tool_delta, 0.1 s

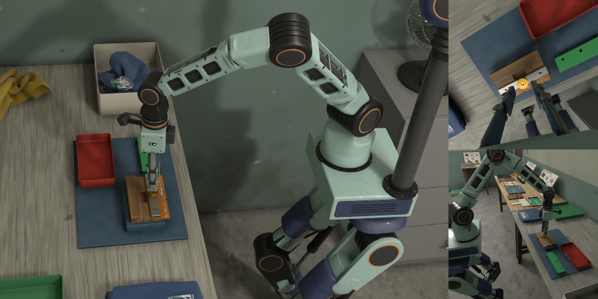R -84 1252 1348, 1 100 0, 2 0 100, 42. Base. Camera 1365, 5 65 76, 100 -8 0

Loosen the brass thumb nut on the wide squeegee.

R502499523500500500499 B500500500
